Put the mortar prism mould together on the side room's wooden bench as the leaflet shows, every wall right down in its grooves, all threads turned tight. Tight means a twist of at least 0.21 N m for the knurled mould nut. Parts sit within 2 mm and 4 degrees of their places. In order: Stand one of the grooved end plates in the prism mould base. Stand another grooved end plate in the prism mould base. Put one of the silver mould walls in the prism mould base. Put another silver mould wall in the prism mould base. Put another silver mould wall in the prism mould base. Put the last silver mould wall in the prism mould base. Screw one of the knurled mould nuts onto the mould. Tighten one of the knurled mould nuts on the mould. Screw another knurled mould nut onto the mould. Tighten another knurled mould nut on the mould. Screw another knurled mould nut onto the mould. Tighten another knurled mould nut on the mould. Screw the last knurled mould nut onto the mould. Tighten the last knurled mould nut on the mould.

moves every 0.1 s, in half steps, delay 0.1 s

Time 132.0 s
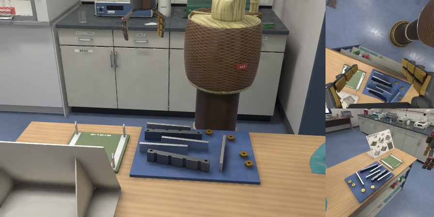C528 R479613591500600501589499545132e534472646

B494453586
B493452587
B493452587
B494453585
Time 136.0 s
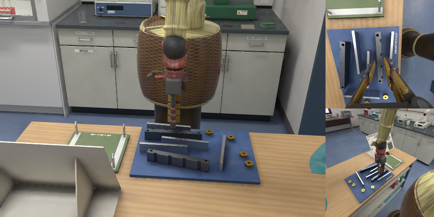C528 R506667530501600501509499600030e512501570

hold
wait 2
R499494504
hold
hold
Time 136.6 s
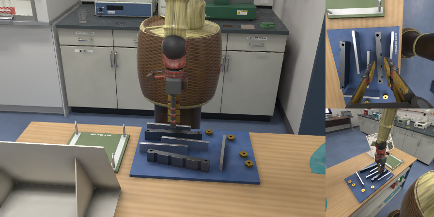C528 R506666530501600501509499600030e512500570

hold
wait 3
R499508501
R500522500
R499536501
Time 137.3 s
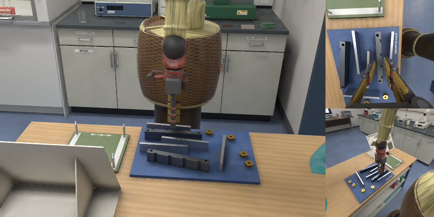C528 R506668530501600501509499600030e511502568

R500544503499500501500
R500542503
R500532503
R497520503
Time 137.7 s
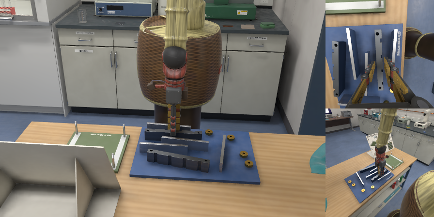C528 R507677530500600501509499600030e511509564

R497512503
hold
hold
R500498503500500500470
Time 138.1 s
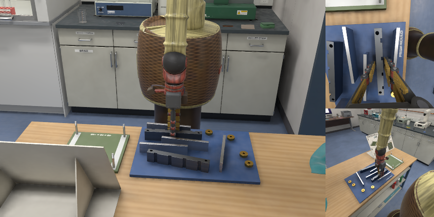C528 R506679530500600500509500600030e511511563

hold
hold
R497496503
hold
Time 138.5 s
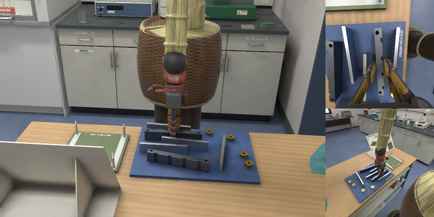C528 R506680530500600500509500600020e511511563

hold
hold
hold
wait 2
R499482504
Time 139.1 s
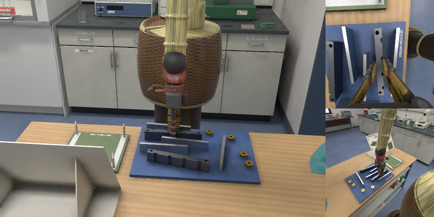C528 R506680530500600500509500600020e511511563

R499464504
R497430500
R493404496500502500500
R474394496500514500500
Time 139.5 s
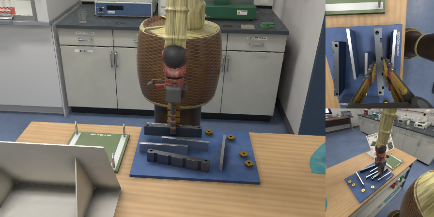C528 R505667530500600501510499599020e511502569

R450410493500528500500
R426442490499536499500
R413472487500538500500
R406486486500538500500
